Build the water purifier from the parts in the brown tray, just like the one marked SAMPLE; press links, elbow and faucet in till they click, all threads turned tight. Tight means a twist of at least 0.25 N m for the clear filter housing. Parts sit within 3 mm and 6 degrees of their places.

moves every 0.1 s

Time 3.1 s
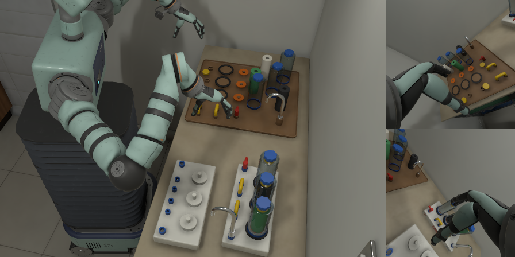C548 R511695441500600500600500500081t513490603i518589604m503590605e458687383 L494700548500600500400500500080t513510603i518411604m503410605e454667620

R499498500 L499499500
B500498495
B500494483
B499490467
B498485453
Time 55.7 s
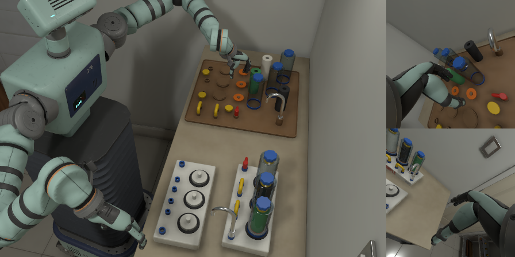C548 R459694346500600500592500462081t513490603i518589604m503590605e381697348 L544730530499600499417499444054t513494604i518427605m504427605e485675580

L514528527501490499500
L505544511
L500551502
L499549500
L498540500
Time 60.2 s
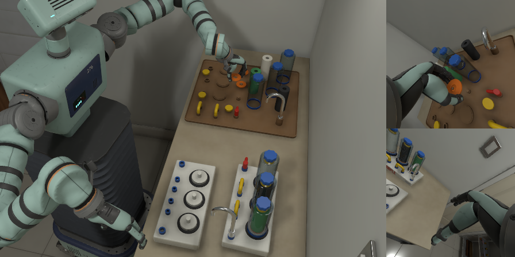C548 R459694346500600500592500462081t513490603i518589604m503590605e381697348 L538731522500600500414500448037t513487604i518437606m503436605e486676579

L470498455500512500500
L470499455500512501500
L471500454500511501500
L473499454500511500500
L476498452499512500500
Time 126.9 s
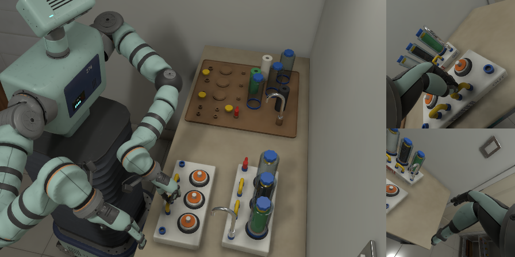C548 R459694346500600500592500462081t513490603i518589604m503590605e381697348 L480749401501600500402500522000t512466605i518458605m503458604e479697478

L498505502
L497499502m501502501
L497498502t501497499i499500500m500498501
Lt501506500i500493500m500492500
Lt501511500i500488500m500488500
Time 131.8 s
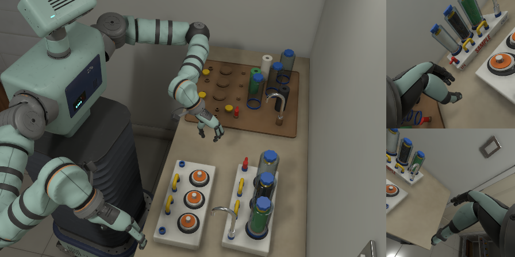C548 R459694346500600500592500462081t513490603i518589604m503590605e381697348 L514742461500600500406500533030t513482605i518439606m503439606e502694541

L525499546500502500500
L526499546501502500500
L526499547501503500500
L526499547500503500500
L525500546500502500500
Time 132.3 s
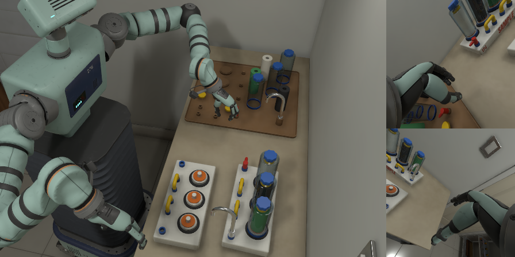C548 R459694346500600500592500462081t513490603i518589604m503590605e381697348 L528742486500600500407500537030t513482605i518439606m503439606e494690567

L525503546500502500500
L525506545500502500500
L523513541500502500500
L520520536500502500500
L512523523
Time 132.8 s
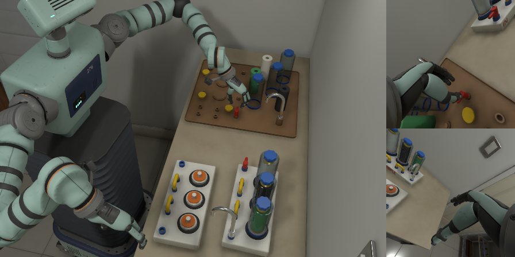C548 R459694346500600500592500462081t513490603i518589604m503590605e381697348 L540748507499600500409500541030t513482605i517439606m503439606e485688581

L504521510
L500513502
hold
hold
hold
hold
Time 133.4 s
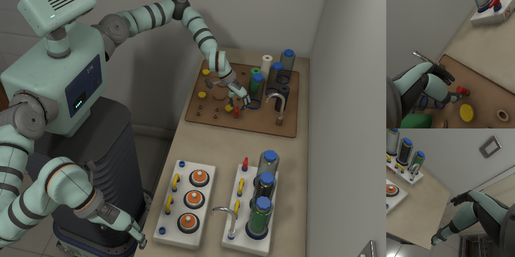C548 R459694346500600500592500462081t513490603i518589604m503590605e381697348 L541755509500600500409500541030t513482605i517439606m503439606e484691581

hold
hold
L499498499
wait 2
L499499500
hold
L499502501
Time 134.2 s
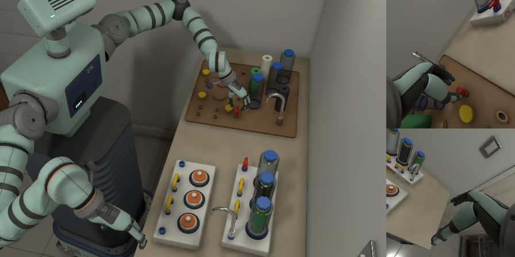C548 R459694346500600500592500462081t513490603i518589604m503590605e381697348 L541755509500600500409500541030t513482605i517439606m503439606e484691581

L498507501
L498511501
L499513501
L499509501
L499503500
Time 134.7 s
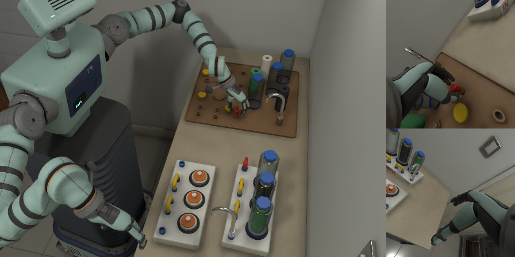C548 R459694346500600500592500462081t513490603i518589604m503590605e381697348 L541760509500600500409500541030t513482605i517439606m503439606e484694581

L499500500
hold
Lt500494500i500506500m501506500
hold
Lt500494500i500506500m500506500
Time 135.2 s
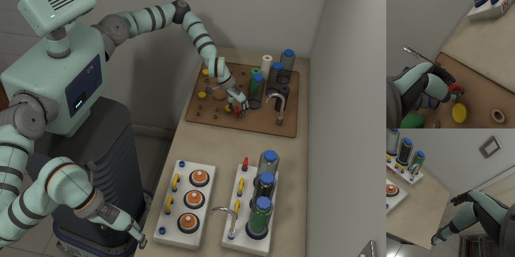C548 R459694346500600500592500462081t513490603i518589604m503590605e381697348 L541761509500600500409500541020t513477605i517444606m504444606e485695580

Lt500495500i500507500m500506500
Lt500496500i500506500m500506500
Lt500496500i500507500m500506500
Lt500500499i500507499m500501499
Lt500497499i500503499m500502499
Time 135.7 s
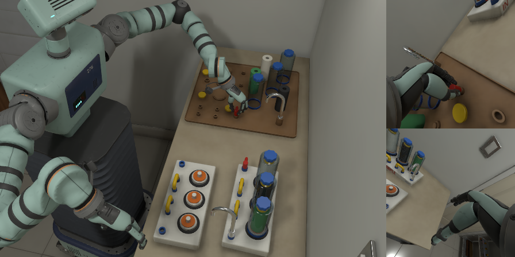C548 R459694346500600500592500462081t513490603i518589604m503590605e381697348 L541761509500600500409500541012t513475605i518452606m503450606e485694580

Lt501492498i500504498m500503498
Lt501490498
L498493500
L498485499t500492498
L491483491t500493498
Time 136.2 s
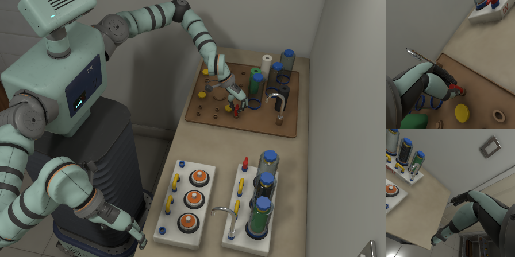C548 R459694346500600500592500462081t513490603i518589604m503590605e381697348 L540757508500600500409500541010t513473605i518451605m503450605e484693581

L480487477
L473490466e511504485
L469492461e514507480
L467492460t500491497i499505498m500504498e515510476
L466492460i499506498
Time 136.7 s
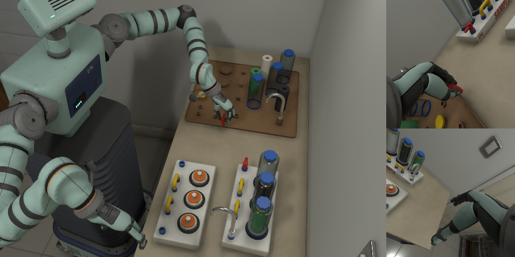C548 R459694346500600500592500462081t513490603i518589604m503590605e381697348 L525753488500600500409500541009t513473604i518452605m503450605e490695573

L466491460t501490497
L466491460m501504499
L467491460
L467492460
L467492460
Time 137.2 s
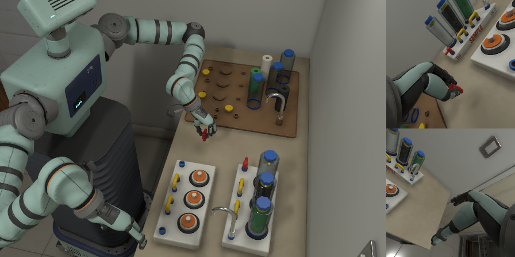C548 R459694346500600500592500462081t513490603i518589604m503590605e381697348 L507749466500600500409500541009t513473604i517452605m504450606e498702552

L466491460500501501500
L467491460
L468492462
L472495468
L480500478
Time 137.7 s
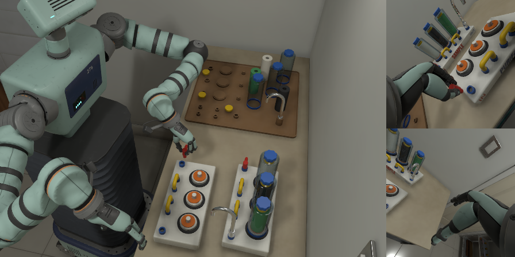C548 R459695345500600500592500462081t513490603i518589604m503590605e381697348 L490746445499600500409499542009t513473604i517452605m504450606e500702525

L489502488
L495501497t500492498i500505498
L499499501499500500500t500493499i500504499
hold
Lt500493498
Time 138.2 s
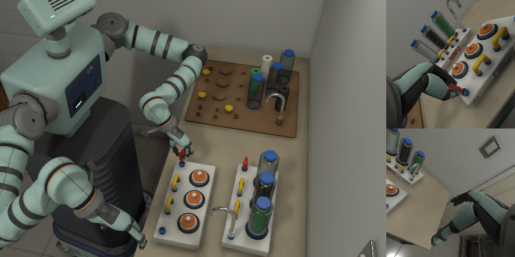C548 R459694346500600500592500462081t513490603i518589604m503590605e381697348 L488747443499600500409499542010t513474605i518452606m504450606e500703521

hold
hold
hold
L500498503
hold
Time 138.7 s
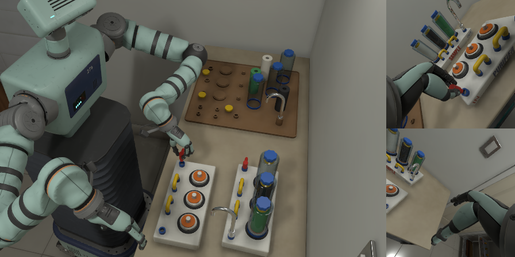C548 R459694346500600500592500462081t513490603i518589604m503590605e381697348 L489747443499600500409499542010t513474605i518452606m504450606e500703521

hold
L499499501
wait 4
L499501501
L499503500501500499500
L500504500
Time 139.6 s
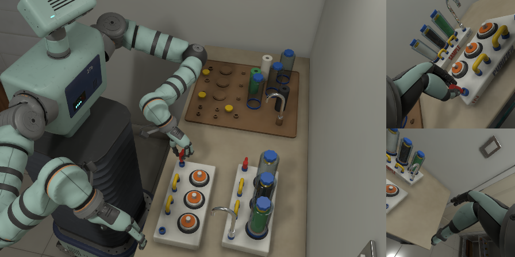C548 R459694346500600500592500462081t513490603i518589604m503590605e381697348 L488748443500600500409500542010t513474605i518452606m504450606e499704521

L500504501
L499505502
L499505501
L499506501
L499506501
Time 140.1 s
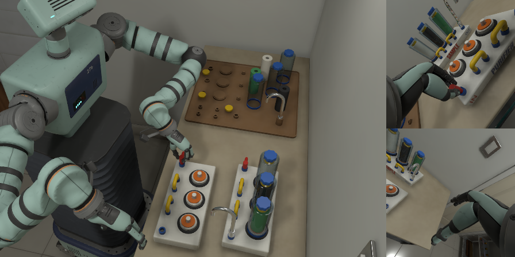C548 R459694346500600500592500462081t513490603i518589604m503590605e381697348 L488751443500600501409500541010t513474605i518452606m504450606e499706521

L500503501
hold
L499499502
hold
Lt500494499i500503499m500503499
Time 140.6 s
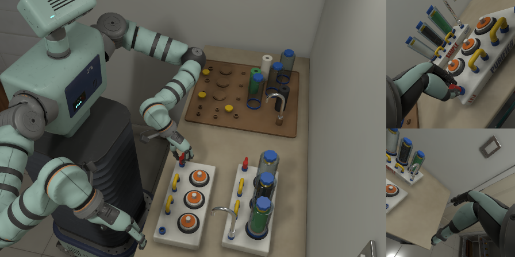C548 R459694346500600500592500462081t513490603i518589604m503590605e381697348 L488753443500600501409500542010t513474605i518452606m504450606e499707521

Lt500498500i500501500m500501500
Lt500501500i500499500m500499500
Lt500501500i500499500m500499500
Lt500502500i500498500m500498500
Lt500502500i500497500m500497500
Lt500505500i500492500m500494500
hold
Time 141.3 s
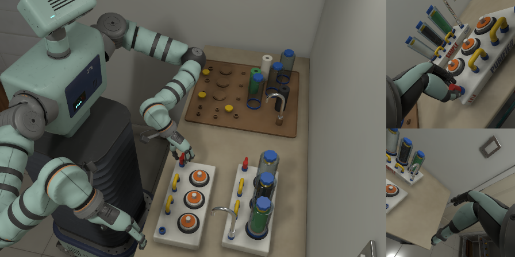C548 R459694346500600500592500462081t513490603i518589604m503590605e381697348 L488753443500600501409500542020t513478605i518446606m504444606e499707521

Lt500502500
Lm500499499
hold
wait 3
L500497501
L500493501
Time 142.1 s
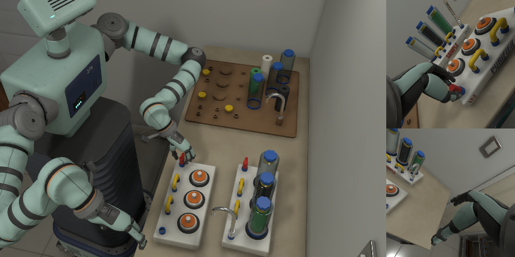C548 R459694346500600500592500462081t513490603i518589604m503590605e381697348 L489752443500600501409500542024t513479605i518442606m504443605e499707521

L500489501
L502489501
L506491500
L509494499
L510496498
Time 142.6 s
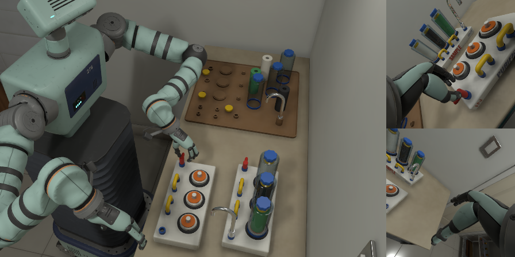C548 R459694346500600500592500462081t513490603i518589604m503590605e381697348 L492748442500600501409500542024t513479605i518442606m504443605e499704521

L506498499
hold
hold
hold
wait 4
L500502501499499500500
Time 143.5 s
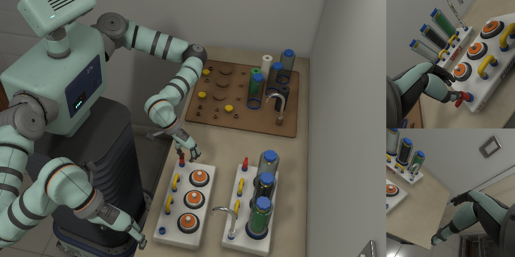C548 R459694346500600500592500462081t513490603i518589604m503590605e381697348 L493748442500600501409500542024t513479605i518442606m504443605e499704521

L500505501
L499507502
L500511502
L501514501
L501517501
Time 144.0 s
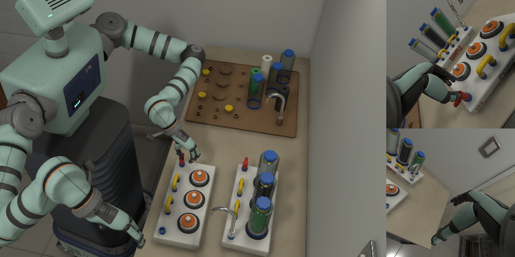C548 R458694346500600500592500462081t513490603i518589604m503590605e381697348 L492749442499600500409499541023t512478604i518442606m504443605e499705522

L501517502
hold
Lt501502501
hold
L502517501500500498500
Lt502502502
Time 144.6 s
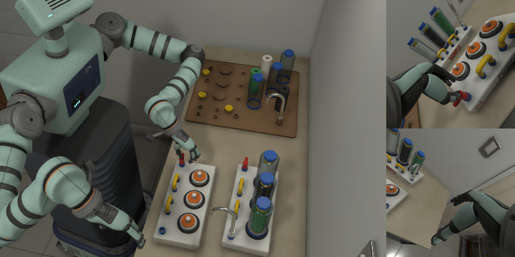C548 R458694346500600500592500462081t513490603i518589604m503590605e382697348 L492750442498600500409499541023t512478603i518442606m504443605e499706522

hold
L502515502
L502511502t503503503
L502506501
L501501501
L499498502
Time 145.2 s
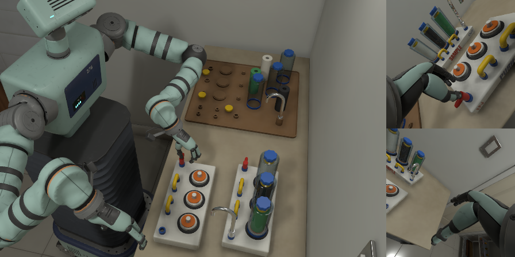C548 R459695345500600500592501462081t513490603i518589604m503590605e382697348 L493749442498600500409498541024t513480606i518442606m504443605e499705522

L495497503
L490497504
L488497505
L490499505t499499499
L494503503
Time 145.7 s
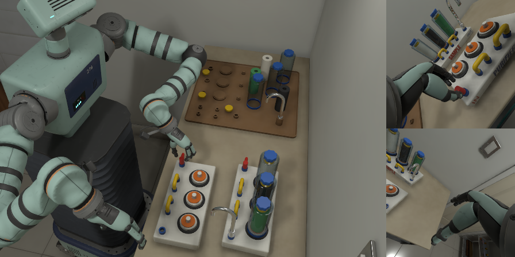C548 R459694346500600500592500462081t513490603i518589604m503590605e381697348 L489748443500600500409500541025t514481606i518442606m504443605e499705521

L498506501
L499508501t499499499
L499508502
L499504502
hold
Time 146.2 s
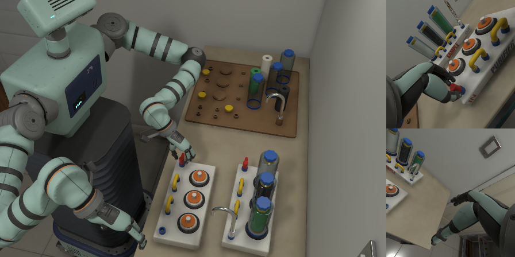C548 R459694346500600500592500462081t513490603i518589604m503590605e381697348 L488752443500600500409500541024t513479604i518442606m504443605e499707521

L500499501
Lt500495500i500507499m500505500
hold
Li500506500
Lt500496500i500504500m500505500
Lt500498500i500505500
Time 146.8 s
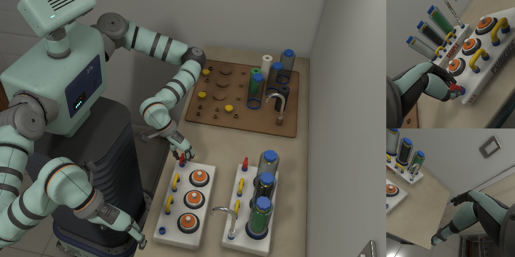C548 R459694346500600500592500462081t513490603i518589604m503590605e381697348 L489753443500600500409500541014t513475604i518449605m504447605e498707521

Lt500501500i500501500m500505500
Lt500497499i499502499m500500499
Lt500490498i499506498m500501499
Lt501485496i499509497m500503498
Lt501487496
Lt501487496i500510497m500505499
L500498501m500505498
L500497501t501487495
L499496501
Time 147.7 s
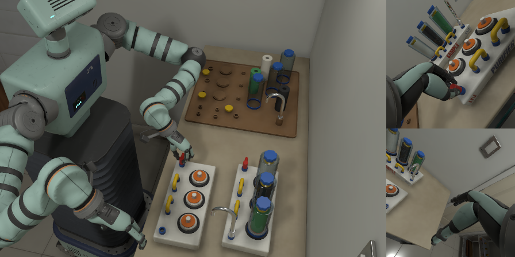C548 R459694346500600500592500462081t513490603i518589604m503590605e381697348 L489752443500600500409500541009t513473605i519451606m503450605e499707521

L499496501t501485495i498509496
Li498510496
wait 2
L499497502t501492498i500505498m500502499
L499498502t501500500i501500500m500501500
Lt500501500i500499500m500499500
L500497502t500502500i500499500m500498500
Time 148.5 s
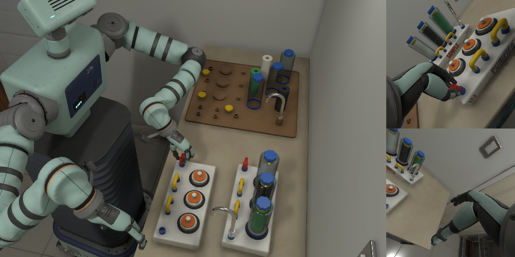C548 R459694346500600500592500462081t513490603i518589604m503590605e381697348 L489752443500600500409500541012t513474605i518450606m503449605e499707521

L500488502t500502500i499498500m500498500
L502478503t500499500i500501500m500501500
L510469509t500504500i500495500m500495500
L519463517500499500500t500510500i500489500m500489500
L525461522500498500500t500515500i500484500m500484500
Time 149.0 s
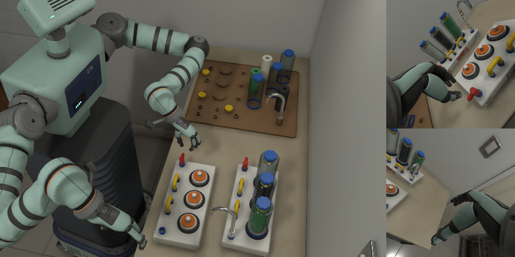C548 R459694346500600500592500462081t513490603i518589604m503590605e381697348 L495738448500600500408500540027t513481605i518442606m503441605e501698526

L528462525500498500500t500517500i500482500m501483500
L531466526500498500500i500487500m501487500
L533470527500498500500
L536476530501497500500
L538482532
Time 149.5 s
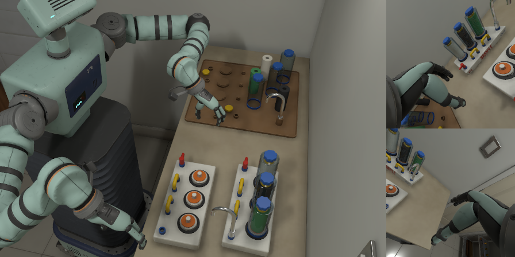C548 R459694346500600500592500462081t513490603i518589604m503590605e381697348 L513722463499600500407500536057t513496605i518426606m504426605e502687544

L539489533500498499500
L540495534500497499500
L540498534500497500500
L540499533500497500500
L540499533500497499500
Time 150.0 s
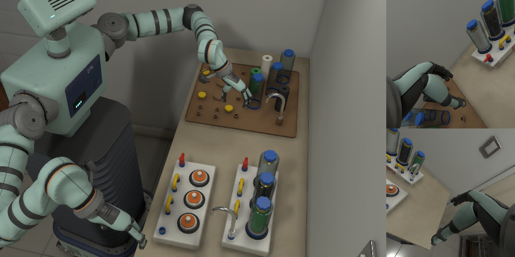C548 R459694346500600500592500462081t513490603i518589604m503590605e381697348 L536720481499600500405499532057t513496605i518426606m504426605e498688560

L540499533500497499500
L540499534
L540499534500498499500
L540498533500497499500
L540499533500497500500
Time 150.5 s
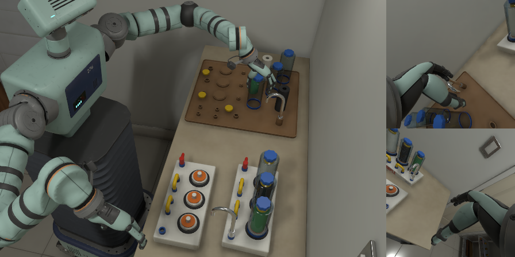C548 R459694346500600500592500462081t513490603i518589604m503590605e381697348 L557720497500600500404500528057t513496605i518426606m504426605e495688566

L539502532500497499500
L539507532500497499500
L538513531500497499500
L536519529
L532526526501498499500
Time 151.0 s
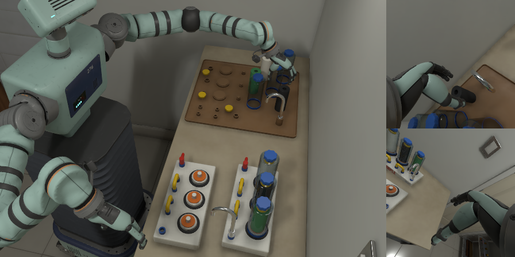C548 R459694346500600500592500462081t513490603i518589604m503590605e381697348 L581727516500600499403500523057t513496605i518426606m504426605e496692563

L526530521501498499500
L515528513
L506523505
L501512501
hold
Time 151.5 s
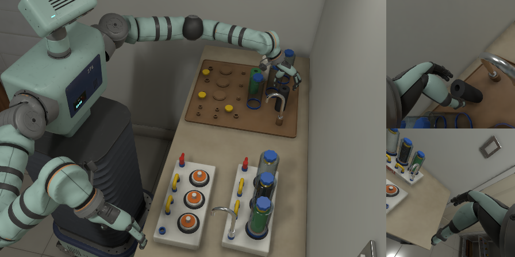C548 R459694346500600500592500462081t513490603i518589604m503590605e381697348 L587739521500600500402500522057t513496605i518426606m504426605e497697558

L498499500
hold
L499499500
hold
L499502500
L498507499
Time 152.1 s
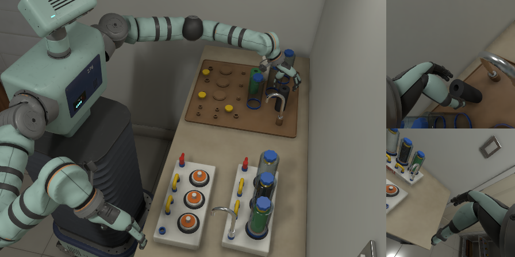C548 R459694346500600500592500462081t513490603i518589604m503590605e381697348 L587741521500600500402500522057t513496605i518426606m504426605e497698558

L498511499
L499512500
L499510500
hold
hold
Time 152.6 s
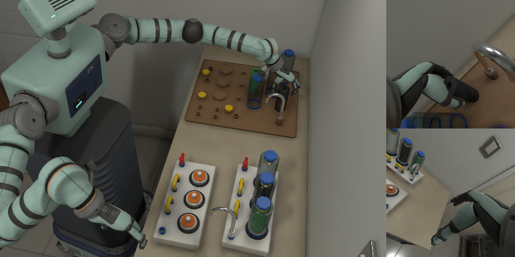C548 R459694346500600500592500462081t513490603i518589604m503590605e381697348 L587746521500600500402500522057t513496605i518426606m504426605e497701557

Lt500499500m500503500
Lt500496500i500502500m500505500
Lm500505500
Lt500496500m500505500
Lt500496500i500502500m500505500
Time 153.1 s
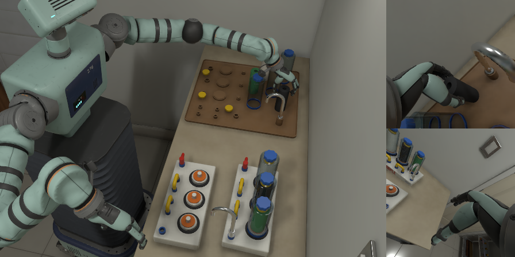C548 R459694346500600500592500462081t513490603i518589604m503590605e381697348 L587746521500600500402500522049t513492605i518428606m504432605e497701557

Lm500505500
Lt500496500i500502500m500505500
Lt500496500m500505500
Lt500496500i500502500m500505500
Lt500501500i500503500m500501500
